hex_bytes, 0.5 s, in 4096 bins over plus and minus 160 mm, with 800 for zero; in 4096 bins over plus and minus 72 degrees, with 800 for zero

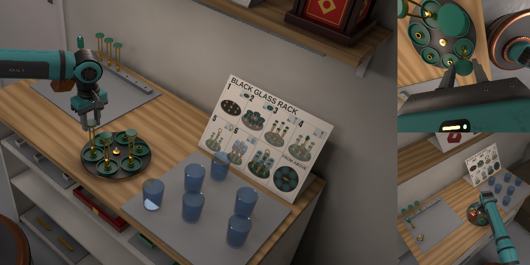R -264 903 1102, 0 100 0, -69 0 -73, 39. Base. Camera 1064, 7 63 77, 99 -11 0

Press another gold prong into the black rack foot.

80B8057F88048048008CA800800800
